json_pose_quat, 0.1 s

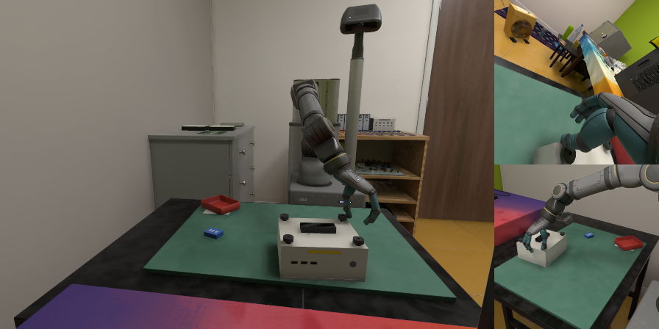R 566 74 763, 0 0 -100, 54 84 -1, 29, tips 13 19 105, 20 61 105, 6 62 105. Base. Camera 1182 -65 1010, -96 -19 -21, -20 98 0
{"arm": {"position": [0.566, 0.074, 0.763], "rotation": [0.001, -0.279, -0.960, 0.003], "gripper": 0.029, "thumb": [0.013, 0.019, 0.105], "index": [0.020, 0.061, 0.105], "middle": [0.006, 0.062, 0.105]}, "base": [0.000, 0.000, 0.000]}

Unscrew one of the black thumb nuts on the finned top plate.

{"arm": {"position": [0.562, 0.052, 0.763], "rotation": [0.001, -0.279, -0.960, 0.002], "gripper": 0.032, "thumb": [0.013, 0.017, 0.105], "index": [0.020, 0.062, 0.105]}}
